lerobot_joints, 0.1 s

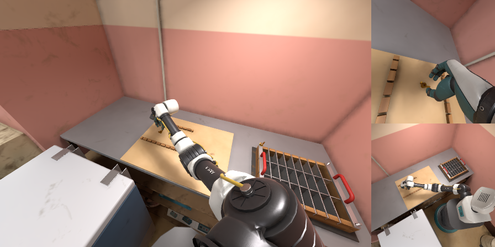R joints 44 22 62 21 -69 -7, 636 -427 59, 0 0 -100, 100 -6 0, 28, tips 15 25 124, 24 68 125, 6 68 125, -10 40 66, -21 39 60. Torso joints 358. Base. Head -45 38. Camera 68 -66 630, 53 -56 -64, -71 -70 2
{"j1.pos": 44.4, "j2.pos": 22.4, "j3.pos": 62.0, "j4.pos": 21.4, "j5.pos": -69.5, "j6.pos": -7.3, "grip.pos": 29, "thumb_x.pos": 14.9, "thumb_y.pos": 25.3, "thumb_z.pos": 124.4, "index_x.pos": 23.9, "index_y.pos": 68.4, "index_z.pos": 125.3, "middle_x.pos": 5.9, "middle_y.pos": 68.3, "middle_z.pos": 125.1, "ring_x.pos": -9.7, "ring_y.pos": 40.2, "ring_z.pos": 66.2, "little_x.pos": -20.9, "little_y.pos": 38.9, "little_z.pos": 59.6, "t1.pos": 357.6, "forward.pos": 0.0, "left.pos": 0.0, "turn_left.pos": 0.0, "pan.pos": -45.5, "tilt.pos": 38.1}

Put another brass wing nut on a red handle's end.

{"j1.pos": 43.9, "j2.pos": 22.2, "j3.pos": 61.9, "j4.pos": 21.7, "j5.pos": -68.9, "j6.pos": -7.8, "grip.pos": 29, "thumb_x.pos": 15.4, "thumb_y.pos": 25.6, "thumb_z.pos": 124.2, "index_x.pos": 23.9, "index_y.pos": 68.5, "index_z.pos": 125.2, "middle_x.pos": 5.9, "middle_y.pos": 68.4, "middle_z.pos": 125.0, "ring_x.pos": -9.8, "ring_y.pos": 40.2, "ring_z.pos": 66.3, "little_x.pos": -20.6, "little_y.pos": 38.9, "little_z.pos": 59.7, "t1.pos": 357.7, "forward.pos": -0.1, "left.pos": 0.1, "turn_left.pos": 0.0, "pan.pos": -45.5, "tilt.pos": 38.1}
